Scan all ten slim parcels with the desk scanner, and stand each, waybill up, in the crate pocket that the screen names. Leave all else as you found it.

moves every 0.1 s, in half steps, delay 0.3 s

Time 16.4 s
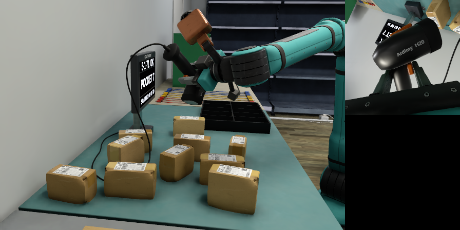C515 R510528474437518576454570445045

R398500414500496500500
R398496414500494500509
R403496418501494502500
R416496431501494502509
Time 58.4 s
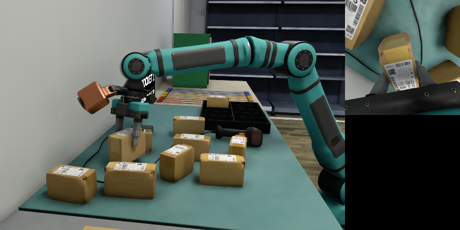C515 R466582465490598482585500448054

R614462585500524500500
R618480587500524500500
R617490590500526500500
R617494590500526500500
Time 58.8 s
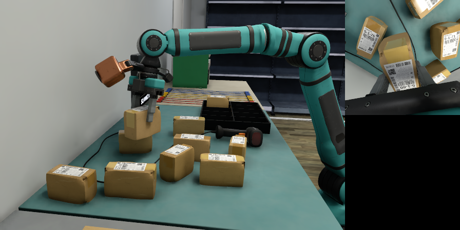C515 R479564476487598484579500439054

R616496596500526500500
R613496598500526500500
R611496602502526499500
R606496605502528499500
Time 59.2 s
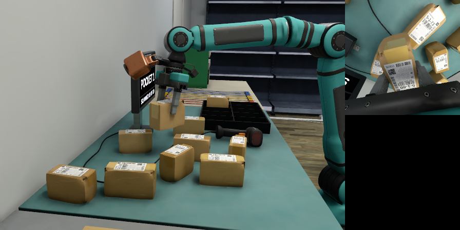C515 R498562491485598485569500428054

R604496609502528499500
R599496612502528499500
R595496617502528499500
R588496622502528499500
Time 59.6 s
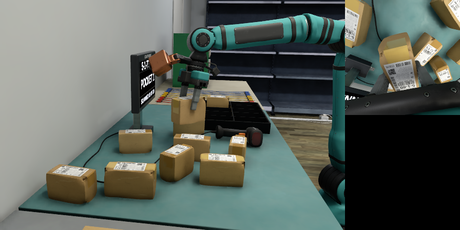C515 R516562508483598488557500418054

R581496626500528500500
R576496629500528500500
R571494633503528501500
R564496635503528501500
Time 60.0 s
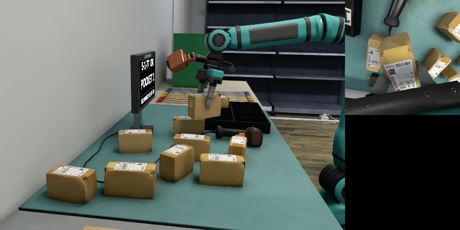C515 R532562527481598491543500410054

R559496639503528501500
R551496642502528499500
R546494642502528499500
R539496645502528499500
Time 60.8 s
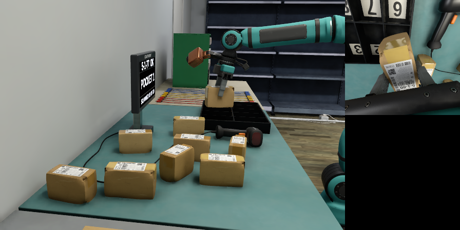C515 R551562568479598496514499401054

R512496634502522499500
R509496614503520501500
R506496592503516501500
R504496557
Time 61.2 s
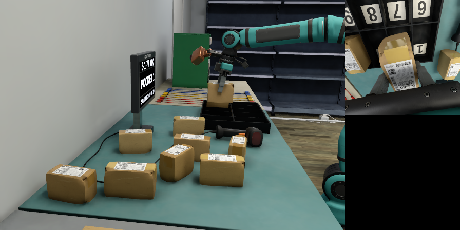C515 R555562593479598500498499400054

hold
R501496509500502500500
hold
hold
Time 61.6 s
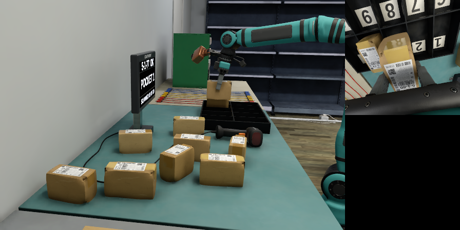C515 R556562612479598503487500401054

hold
hold
hold
R499498496
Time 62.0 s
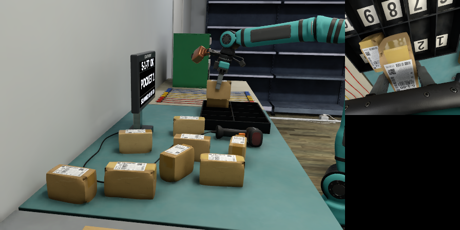C515 R556562613479598503486500401054

hold
hold
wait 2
R502524499
R502554499
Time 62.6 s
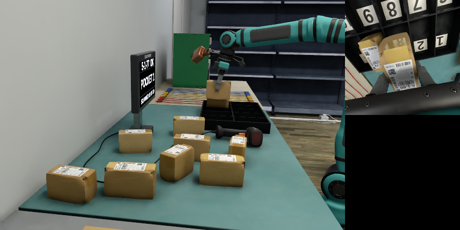C515 R556562613479598503486500401054

R502584499
R502592499
R503588498
R503578498
R503560498
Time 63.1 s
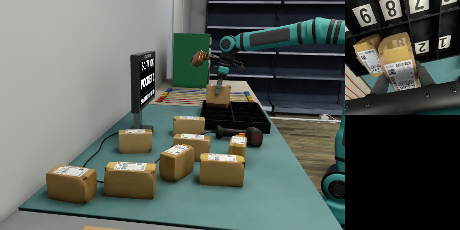C515 R556569613479598503486500401054

R502544499
R502524499
R502510499500500500510
R502500499500500500509
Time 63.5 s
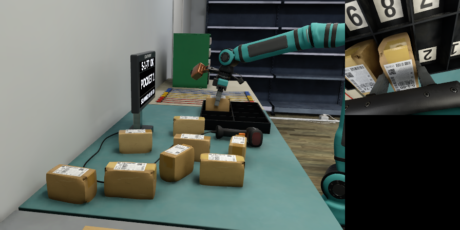C515 R556584613479598503486500401054

hold
R502498499
hold
hold
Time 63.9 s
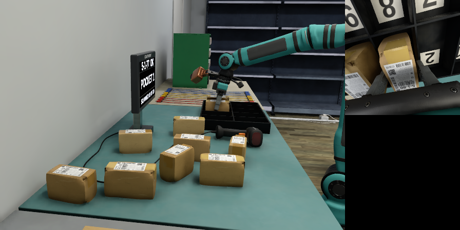C515 R556587613479598503486500401063

R502460499
R499424496500500500508
R490404478
R478412452
R461444423
R450470399500498500500
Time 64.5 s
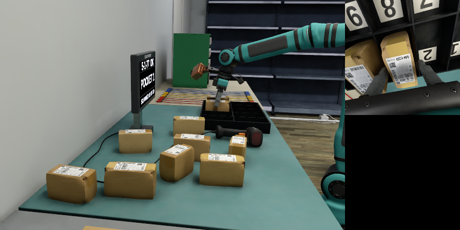C515 R556583613479598503486500401071

R444490386
R440496381
R439498380500498500500
R439498380
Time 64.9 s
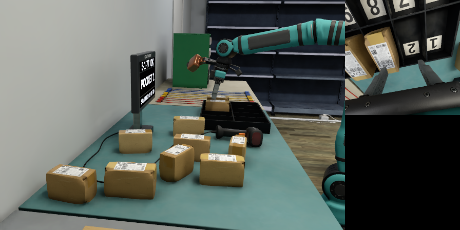C515 R550571600480598503486500401071

R439498380
R442498380498498501500
R442498380
R441498383498498501500
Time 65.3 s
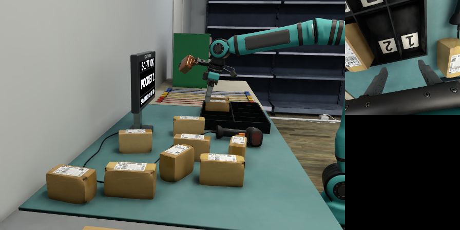C515 R540571580480598503487501401071

R445498388
R449498397498498501500
R457500413
R466498431498498501500
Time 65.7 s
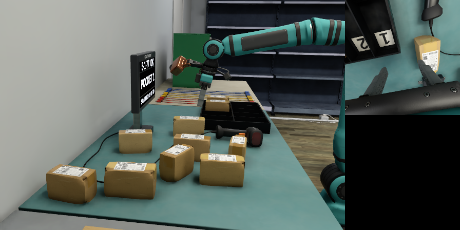C515 R530571561480598503488500401071

R481498457
hold
hold
hold
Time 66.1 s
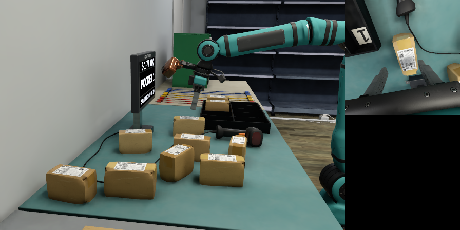C515 R523571548480598503489500401071

hold
hold
hold
R504496502
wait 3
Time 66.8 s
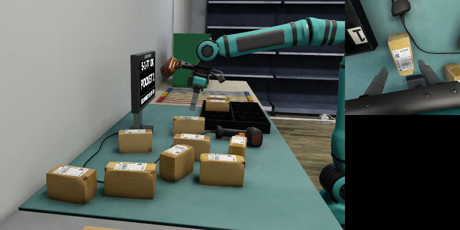C515 R522571545479598502489500401071

R501524497500500500496
R499552496
R499572496500500500496
R498574497500500500496
R502562499
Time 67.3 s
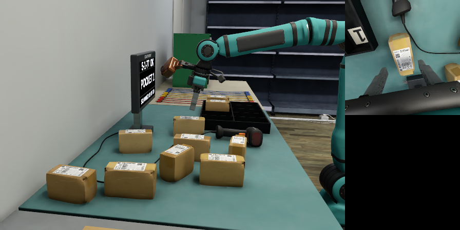C515 R522572545479598502489500401068

R502548499
R503530501
hold
hold
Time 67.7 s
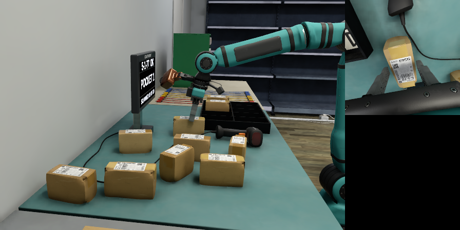C515 R521584544480598502489500401063

R503498501501500502496
hold
R503496501500500500496
hold
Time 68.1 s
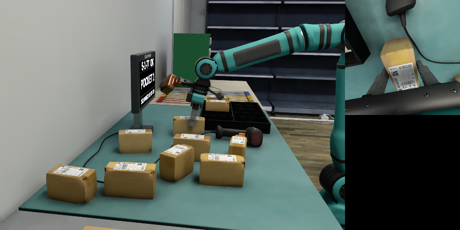C515 R521588544480598502489500401063

R503496501500500500496
hold
R503498501500500500496
hold
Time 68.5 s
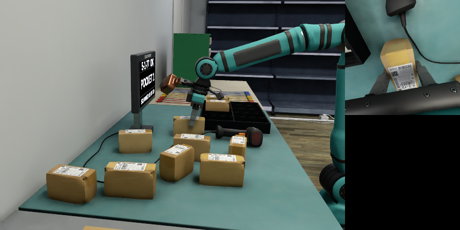C515 R521588544480598502489500401056

hold
R505462504
R509426511
R523394528
R539384548
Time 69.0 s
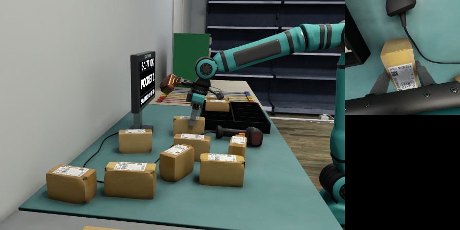C515 R521588544480598502489500401055

R559400574
R571420592501502502500
R581448604
R586468611
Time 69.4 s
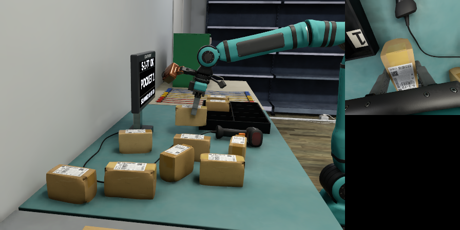C515 R523577547480598502489500401055

R588484614500502500500
R589492616500504500500
R586496611
R581498604
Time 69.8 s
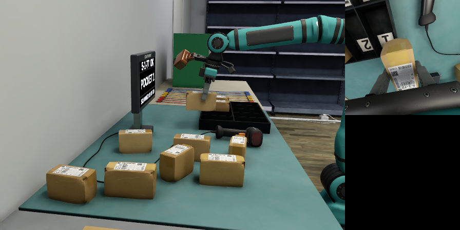C515 R536564564479598502488500401055

R569498586502502499500
R555500569
R536498543
hold
